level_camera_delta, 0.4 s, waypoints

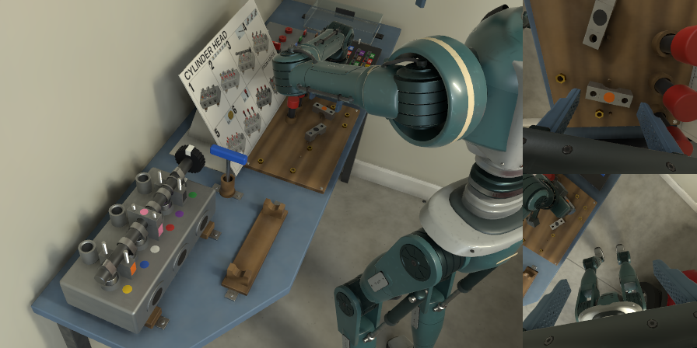R 442 526 1090, 0 100 0, 88 0 47, 110. L 246 892 1165, 0 100 0, -80 0 60, 76. Base. Camera 942, 5 72 69, 100 -7 0

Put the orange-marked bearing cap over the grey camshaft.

R500500500 L500530500500501500500 B500500500
